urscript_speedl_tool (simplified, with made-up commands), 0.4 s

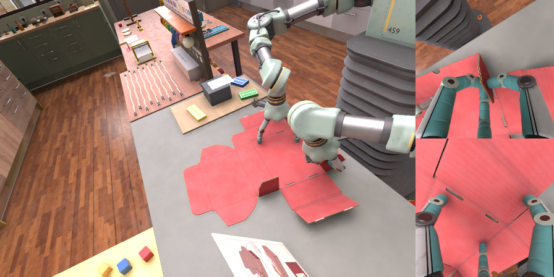R 127 635 642, 1 100 -1, 93 0 37, 141, tips 0 -79 146, 69 42 146, -68 34 147. L 234 595 445, 36 92 16, 40 0 -92, 0, tips 0 12 131, 6 -3 133, -4 -3 133. Base. Camera 650, -16 68 72, 97 23 0

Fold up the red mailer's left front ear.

right: speedl(in_tool([0.000, 0.000, 0.000, 0.00, 0.00, 0.00]), a=5)
right: rq_move(30)
right: set_thumb([0.000, 0.002, 0.001])
right: set_index([-0.003, -0.005, 0.002])
right: set_middle([0.000, 0.010, 0.000])
left: speedl(in_tool([0.047, 0.000, 0.001, 0.00, -0.24, 0.01]), a=5)
left: rq_move(242)
left: set_thumb([0.000, 0.023, 0.020])
left: set_index([0.030, -0.017, 0.043])
left: set_middle([-0.026, -0.016, 0.041])
set_base([0.000, 0.000, 0.000])
